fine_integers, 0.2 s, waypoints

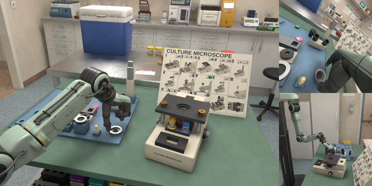R 498 -291 59, 0 0 -100, 85 -53 0, 42, tips 19 14 148, 19 99 150, 8 53 89, -14 48 80. Camera -233 -367 561, 89 -2 -45, -1 -100 3
49795,-29061,5925,-27454,-15181,15,4247,1893,1418,14850,1919,9882,14961,784,5267,8932,-1351,4818,7988

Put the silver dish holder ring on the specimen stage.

49794,-29112,4574,-27495,-15193,-144,4278,1907,1483,14847,1921,9902,14962,782,5262,8936,-1353,4818,7998
